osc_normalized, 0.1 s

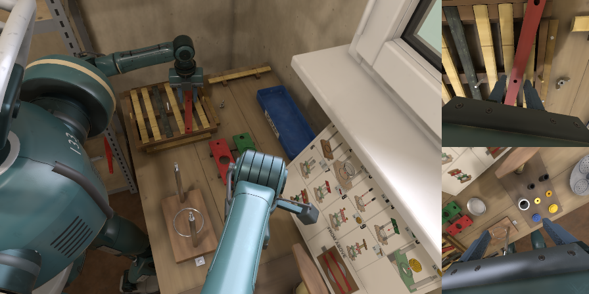R 416 -18 272, 0 0 -100, 0 -100 0, 110. L 241 559 55, 0 0 -100, 100 8 0, 37. Base. Camera 364 -245 845, 0 60 -80, 100 2 1

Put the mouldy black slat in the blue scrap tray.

[0.000, 0.000, 0.000, 0.000, 0.000, 0.000, -1.00, -0.034, -0.002, 0.055, 0.000, -0.001, 0.028, 0.33, 0.000, 0.000, 0.000]
